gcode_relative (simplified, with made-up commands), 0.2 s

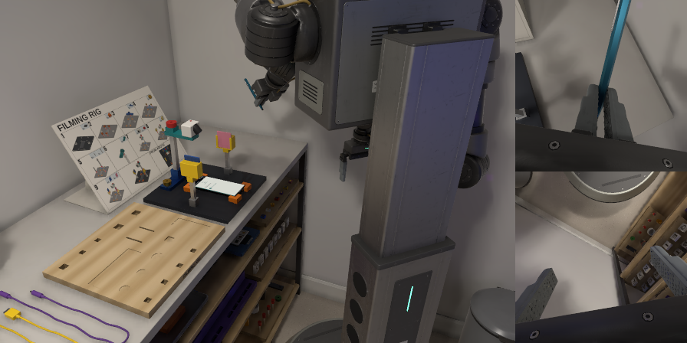R 261 -121 44, 3 0 -100, 0 100 0, 110. L 533 122 235, 67 16 -73, 23 -97 0, 9. Base. Camera -745 581 703, 83 -29 -48, -34 -94 -2

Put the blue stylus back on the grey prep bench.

T2 G91 G1 X0.0 Y0.0 Z0.0 A0.0 B0.0 C0.0 S0.0
M100 (base) 28.0 -1.2 -5.5
